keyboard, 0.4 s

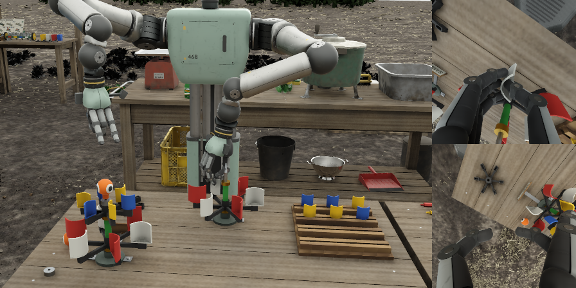R -350 418 1351, -1 100 1, 52 1 -85, 36, tips 0 -27 129, 23 99 133, 0 26 131, -23 102 129. L -7 600 1451, -22 97 -10, 90 24 37, 1, tips 0 8 145, 23 -2 145, 0 -11 147, -23 -2 144. Base. Camera 1550, 0 31 95, 100 -1 0

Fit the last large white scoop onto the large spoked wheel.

L> z15 thumb 0 10 0 index 0 -12 2 middle 0 -9 0 ring 0 -11 2
